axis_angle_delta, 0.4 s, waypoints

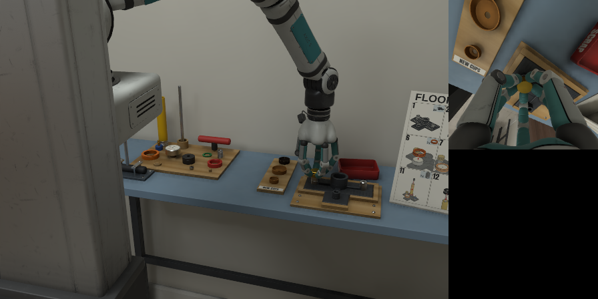R 569 -366 819, -1 1 -100, -39 -92 0, 25, tips 0 -17 146, 19 -7 148, 14 18 146, -12 18 147, -17 -5 147. Base. Camera -592 -443 1356, 89 26 -38, 27 -96 -2

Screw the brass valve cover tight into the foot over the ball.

position: 0.3 -0.1 -0.1; rotation: -0.01 0.00 -1.00 48.6; gripper: 1.0; thumb: 0.0 0.9 -0.4; index: -1.7 0.7 -0.9; middle: -0.9 -1.1 -0.7; ring: 1.0 -1.5 -0.9; little: 1.5 0.4 -0.8
base: 0.0 0.1 0.0
